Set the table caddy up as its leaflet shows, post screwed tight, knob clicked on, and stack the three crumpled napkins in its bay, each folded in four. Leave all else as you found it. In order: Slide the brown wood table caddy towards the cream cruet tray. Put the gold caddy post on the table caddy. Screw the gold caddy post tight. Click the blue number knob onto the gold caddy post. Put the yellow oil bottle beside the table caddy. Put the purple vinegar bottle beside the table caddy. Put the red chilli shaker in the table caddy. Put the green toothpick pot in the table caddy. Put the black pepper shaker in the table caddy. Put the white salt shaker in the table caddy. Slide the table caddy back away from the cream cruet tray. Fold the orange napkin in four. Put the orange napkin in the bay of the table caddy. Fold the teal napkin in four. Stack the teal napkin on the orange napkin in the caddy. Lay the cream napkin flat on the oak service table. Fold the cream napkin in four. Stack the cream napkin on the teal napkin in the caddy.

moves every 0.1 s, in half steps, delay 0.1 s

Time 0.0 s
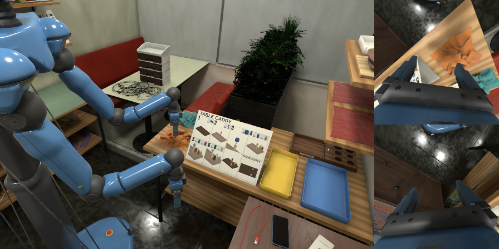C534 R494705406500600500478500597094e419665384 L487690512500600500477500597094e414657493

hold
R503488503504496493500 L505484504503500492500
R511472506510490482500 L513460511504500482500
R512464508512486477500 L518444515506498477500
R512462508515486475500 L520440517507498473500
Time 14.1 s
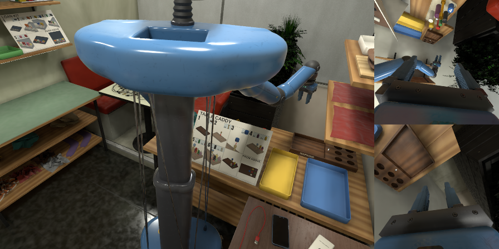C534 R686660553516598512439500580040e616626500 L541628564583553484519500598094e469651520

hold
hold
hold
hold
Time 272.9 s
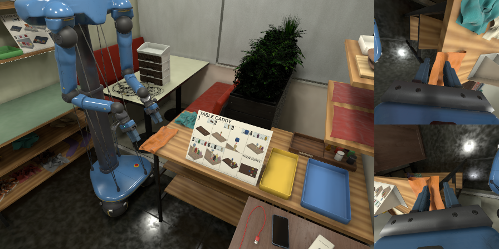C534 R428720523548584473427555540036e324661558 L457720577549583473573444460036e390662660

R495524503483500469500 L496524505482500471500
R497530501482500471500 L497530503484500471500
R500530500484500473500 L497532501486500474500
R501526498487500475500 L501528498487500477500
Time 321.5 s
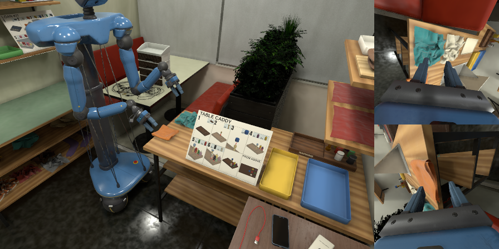C534 R450727566573556461450583525060e332693559 L493685617554579470569438462040e406693653

R500500500
hold
hold
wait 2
L501498503
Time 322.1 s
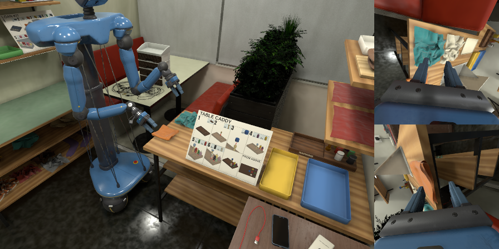C534 R449728566574553459453585525060e332693559 L494685617554579470569438462040e406693653

hold
hold
hold
R508508494499500497492
R518514489497500495500
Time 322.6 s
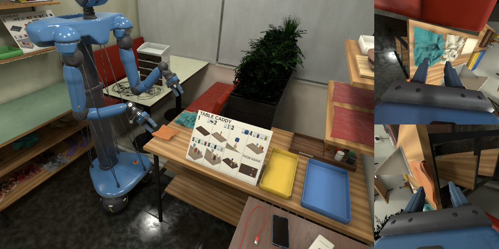C534 R449728566574553459453585526060e332693559 L494685618554579470569438462040e406693653

R526510486497500495500
R529504484
R527498484
R525494487
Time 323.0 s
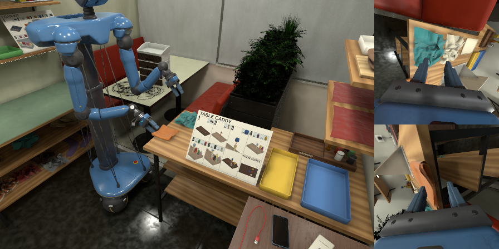C534 R455730563576551459456586524052e335694561 L494685618554579470569438462040e406693653

R515496492
hold
hold
R500496500500500500480
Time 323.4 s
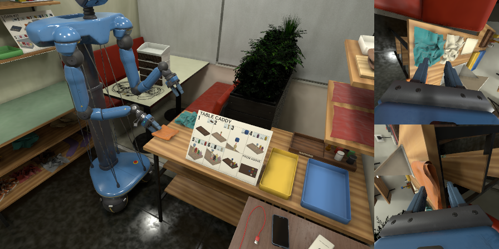C534 R458729561576551459456586524052e338694562 L494685618554579470569438462040e406693653

R501496498500500500462
R503494499
R502494501500500500460
R500496500500500500460
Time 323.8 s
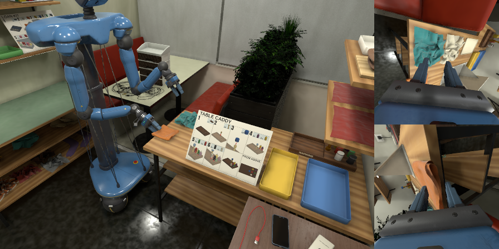C534 R458728561576551459455586524030e338694562 L494685618554579470569438462040e406693653

R500498500500500500470
R500498500
hold
hold
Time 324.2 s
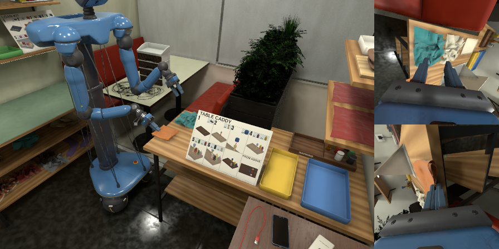C534 R459728561576550459456586524003e338694562 L494685618554579470569438462040e406693653

R498502499500500500500
R498494499
R500482500501500503500
R503470499504500508500
R508458496505500510500
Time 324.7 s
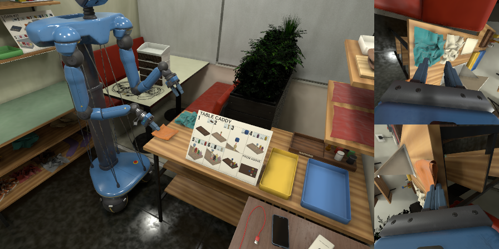C534 R458726561575551459455586524003e338694562 L494685618554579470569438462040e406693653

R508464496504500508500
R503482499
hold
R500500500500500500500
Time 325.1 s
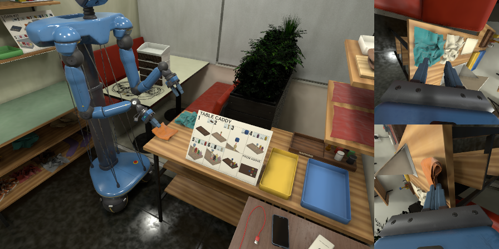C534 R460720561573556460451583527003e340694563 L494685618554579470569438462040e406693653

hold
hold
R508486494503500505500
R518472491507500511500
R520468490508500513500
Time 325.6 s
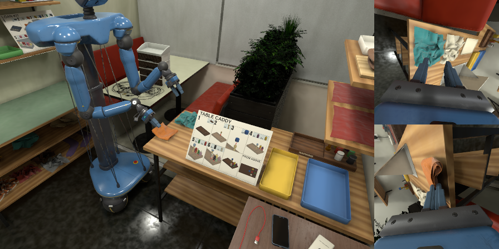C534 R460719560572557461449582527003e341694563 L494685618554579470569438462040e406693653

R518470489505500510500
R511482493502500507500
R503494499501500503500
hold
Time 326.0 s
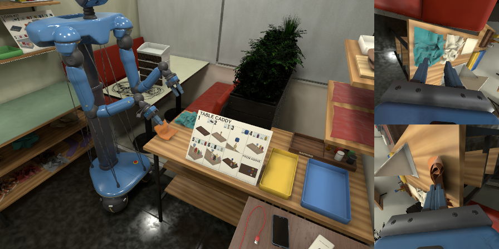C534 R464713558567565463443576530003e348694564 L494685618554579470569438462040e406693653

hold
hold
R500496500 L500496500
R500484500e500484500 L500484500e500484500
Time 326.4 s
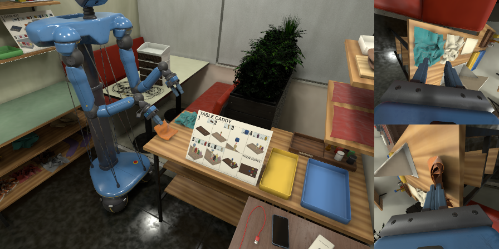C534 R464713558567565464443576531003e348694564 L494685618554579470569438462040e406693653

R500468500e500466500 L500468500e500466500
R500454500e502458501 L498454499e503458499
R498448499e504460501 L498448499e508458496
R500452500e502460501 L500452500e507460498
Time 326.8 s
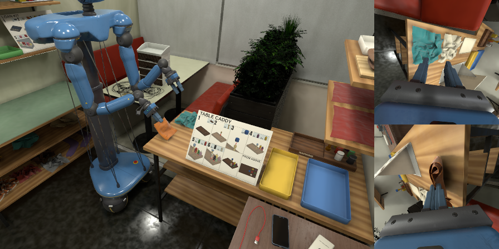C534 R464706558567564463443576531003e349688565 L494678618554579470569438462040e407687653

R500460500e502460501 L500460500e500460500
R500462500e500460500 L500462500e498460499
R500462500e500460500 L500462500e498460499
R500468500e498460499 L500468500e493462502
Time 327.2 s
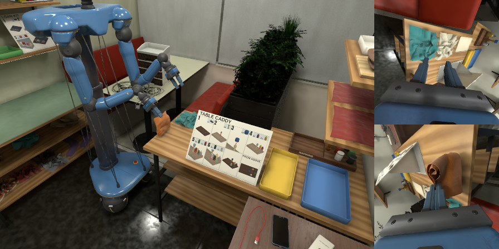C534 R464695558567565463443576531003e349677565 L494667617554579470569438462040e408676653

R500482500e498470499 L497482501e488470504
hold
L500500500
hold
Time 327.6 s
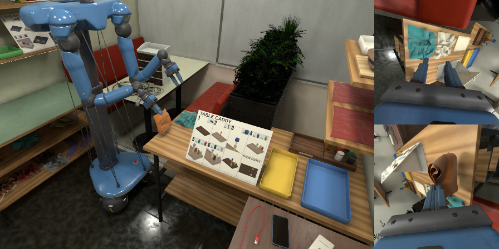C534 R464692558567565463443576531003e348672564 L493664618554579470569438462040e406672653

hold
hold
R501464477502510501500
R506430451501520503500
